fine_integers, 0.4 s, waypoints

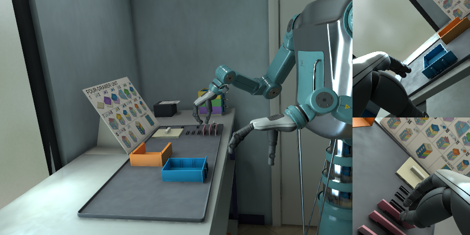R 487 -243 862, 0 0 -100, 98 -19 0, 9, tips 15 35 125, 21 59 125, 5 58 125. L 388 243 883, 42 0 -91, -91 0 -42, 96, tips 15 12 123, 21 -106 124, 4 -106 125. Base. Camera 549 985 1184, 4 -97 -23, -100 -2 -9
48692,-24267,86164,24199,19953,5,882,1506,3481,12495,2086,5880,12537,462,5846,12537,38791,24301,88275,-19805,19789,-4334,9600,1518,1200,12309,2121,-10568,12423,411,-10621,12529,0,0,0

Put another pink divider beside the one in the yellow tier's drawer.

48765,-24255,83261,24258,20006,77,869,1526,3533,12495,2083,5876,12541,464,5892,12547,38789,24306,88272,-19805,19789,-4337,9600,1517,1197,12310,2121,-10565,12425,411,-10618,12530,7,8,0
